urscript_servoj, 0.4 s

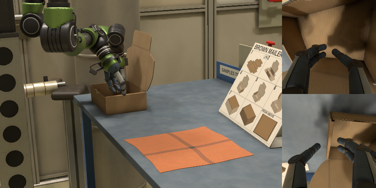R joints -57 -15 104 -40 -108 -41, 311 -45 98, 31 4 -95, -15 99 0, 44, tips 0 -31 146, 12 29 147, -12 29 147. L joints -25 -12 99 -23 -90 -78, 363 94 63, -4 -29 -96, 24 92 -29, 13, tips 0 16 145, 12 -15 146, -12 -14 146. Torso joints 784. Base. Camera -243 -1759 536, 34 91 -25, 93 -36 -4
servoj([-1.0006, -0.2647, 1.8184, -0.6895, -1.8921, -0.7168]) # right
rq_move(167) # right
set_thumb([0.000, -0.031, 0.146]) # right
set_index([0.012, 0.029, 0.147]) # right
set_middle([-0.012, 0.029, 0.147]) # right
servoj([-0.4361, -0.2022, 1.7268, -0.4005, -1.5693, -1.3652]) # left
rq_move(228) # left
set_thumb([0.000, 0.016, 0.145]) # left
set_index([0.012, -0.015, 0.146]) # left
set_middle([-0.012, -0.014, 0.146]) # left
set_torso([0.784])
set_base([0.000, 0.000, 0.0000])

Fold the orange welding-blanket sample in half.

servoj([-0.9564, -0.3315, 1.9185, -0.7741, -1.7361, -1.0659]) # right
rq_move(153) # right
set_thumb([0.000, -0.035, 0.146]) # right
set_index([0.012, 0.034, 0.147]) # right
set_middle([-0.012, 0.033, 0.146]) # right
servoj([-0.4540, -0.2703, 1.8630, -0.4626, -1.4963, -1.6257]) # left
rq_move(204) # left
set_thumb([0.000, 0.022, 0.145]) # left
set_index([0.012, -0.021, 0.146]) # left
set_middle([-0.012, -0.021, 0.146]) # left
set_base([0.000, 0.000, -0.0001])
